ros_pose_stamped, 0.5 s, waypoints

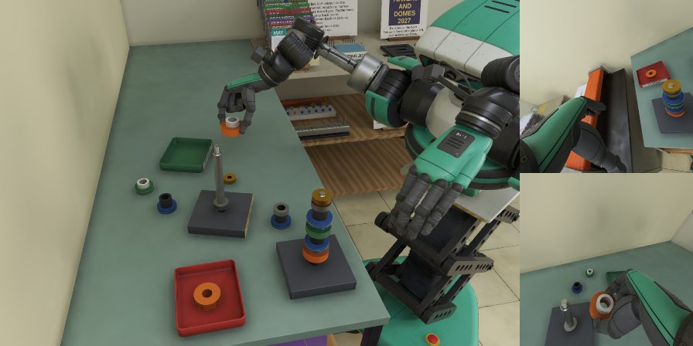R 570 -304 229, 40 11 -91, 27 -96 1, 29, tips 15 15 124, 15 75 125, 6 45 63, -10 42 56, -22 42 51. L 529 172 281, 0 0 -100, -100 0 0, 96, tips 15 12 123, 21 -106 124, 4 -106 125, -13 -107 122, -28 -104 102. Base. Camera 1006 396 691, -48 -65 -59, -80 60 -1
right_pose: {position: {x: 0.5695, y: -0.3038, z: 0.2291}, orientation: {x: -0.968, y: -0.131, z: -0.211, w: 0.026}}
right_gripper: {position: 0.0294}
right_thumb: {thumb_x: 0.0150, thumb_y: 0.0155, thumb_z: 0.1244}
right_index: {index_x: 0.0149, index_y: 0.0748, index_z: 0.1251}
right_middle: {middle_x: 0.0065, middle_y: 0.0451, middle_z: 0.0628}
right_ring: {ring_x: -0.0104, ring_y: 0.0422, ring_z: 0.0558}
right_little: {little_x: -0.0221, little_y: 0.0421, little_z: 0.0509}
left_pose: {position: {x: 0.5293, y: 0.1716, z: 0.2810}, orientation: {x: -0.707, y: 0.707, z: 0.001, w: 0.000}}
left_gripper: {position: 0.0960}
left_thumb: {thumb_x: 0.0151, thumb_y: 0.0120, thumb_z: 0.1231}
left_index: {index_x: 0.0211, index_y: -0.1057, index_z: 0.1242}
left_middle: {middle_x: 0.0040, middle_y: -0.1062, middle_z: 0.1253}
left_ring: {ring_x: -0.0125, ring_y: -0.1069, ring_z: 0.1215}
left_little: {little_x: -0.0281, little_y: -0.1044, little_z: 0.1022}
base: {forward: 0.0000, left: 0.0000, turn_left: 0.000}

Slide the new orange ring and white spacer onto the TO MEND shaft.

right_pose: {position: {x: 0.5861, y: -0.2794, z: 0.2492}, orientation: {x: -0.965, y: -0.155, z: -0.208, w: 0.033}}
right_gripper: {position: 0.0143}
right_thumb: {thumb_x: 0.0161, thumb_y: 0.0341, thumb_z: 0.1213}
right_index: {index_x: 0.0170, index_y: 0.0571, index_z: 0.1213}
right_middle: {middle_x: 0.0065, middle_y: 0.0443, middle_z: 0.0634}
right_ring: {ring_x: -0.0106, ring_y: 0.0424, ring_z: 0.0556}
right_little: {little_x: -0.0216, little_y: 0.0421, little_z: 0.0508}
left_pose: {position: {x: 0.5295, y: 0.1717, z: 0.2808}, orientation: {x: -0.707, y: 0.707, z: 0.001, w: 0.000}}
base: {forward: 0.0001, left: 0.0001, turn_left: 0.000}
